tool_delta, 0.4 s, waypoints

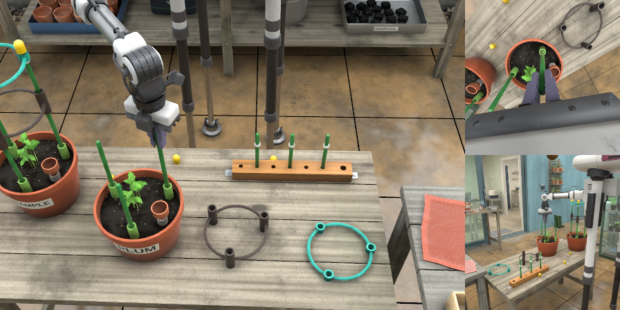R -195 877 795, 0 100 0, 90 0 -44, 10. Base. Camera 1218, -2 76 65, 100 3 0

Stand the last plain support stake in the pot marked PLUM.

R500500533500500500490
